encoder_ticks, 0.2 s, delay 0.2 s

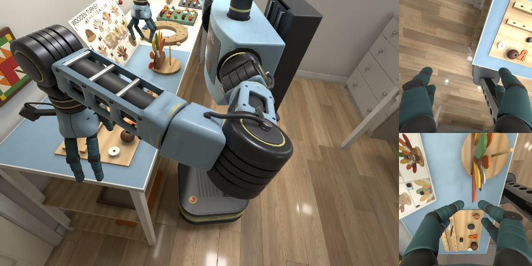R joints 95 92 -85 122 -80 94 46, 367 -357 990, 2 12 -99, -97 25 1, 23, tips 19 -10 131, 19 29 131, -19 38 131, -19 -38 131. L joints 141 70 -124 107 -71 99 -56, 420 343 1073, 0 0 -100, 0 -100 0, 112, tips 19 66 131, 19 -66 131, -19 -66 131, -19 66 131. Torso joints 669. Base. Camera 258 643 1468, -13 -64 -75, -99 11 8
3133,3098,1077,3441,1141,3116,2570,23,19,-10,131,19,29,131,-19,38,131,-19,-38,131,3649,2847,637,3268,1242,3177,1406,112,19,66,131,19,-66,131,-19,-66,131,-19,66,131,669,0,0,2048

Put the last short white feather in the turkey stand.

3117,2817,974,3359,1055,3022,2756,24,19,-10,131,19,30,131,-19,38,131,-19,-38,131,3650,2849,634,3269,1241,3176,1406,112,19,66,131,19,-66,131,-19,-66,131,-19,66,131,670,0,0,2048
